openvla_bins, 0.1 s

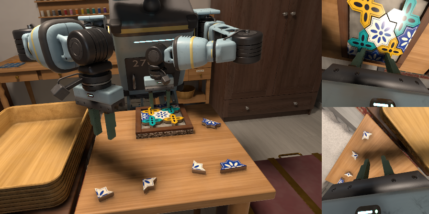R -140 61 545, 3 90 43, -88 -19 44, 34. L -3 -8 897, 6 90 44, -99 10 -7, 54. Base. Camera 432, -5 -90 -43

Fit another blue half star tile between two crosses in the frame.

128 128 128 128 128 128 79 128 128 128 128 128 128 100 128 128 128
